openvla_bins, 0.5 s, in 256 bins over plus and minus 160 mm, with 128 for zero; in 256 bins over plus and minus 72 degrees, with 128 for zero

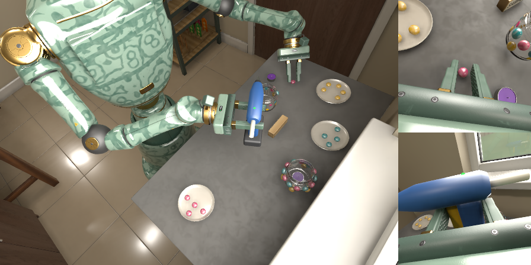R 167 -44 694, 97 9 -24, -20 85 -49, 50. L 379 -216 1013, 11 97 23, -99 8 13, 24. Base. Camera 1625, -16 -51 -84

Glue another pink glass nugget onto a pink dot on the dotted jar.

128 128 128 128 128 128 112 129 128 130 129 128 129 34 128 128 128
